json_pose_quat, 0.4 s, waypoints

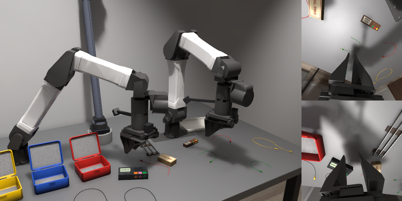R 200 64 51, 4 -1 -100, -48 88 -3, 40. L 267 341 96, -3 1 -100, -56 83 3, 15. Camera 1061 -219 532, -88 36 -32, 38 92 2
{"right": {"position": [0.200, 0.064, 0.051], "rotation": [0.019, -0.246, 0.969, -0.011], "gripper": 0.040}, "left": {"position": [0.267, 0.341, 0.096], "rotation": [0.015, 0.291, -0.957, -0.009], "gripper": 0.015}}

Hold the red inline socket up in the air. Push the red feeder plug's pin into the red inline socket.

{"right": {"position": [0.201, 0.066, 0.051]}, "left": {"position": [0.264, 0.371, 0.093], "rotation": [0.013, 0.499, -0.866, -0.015]}}
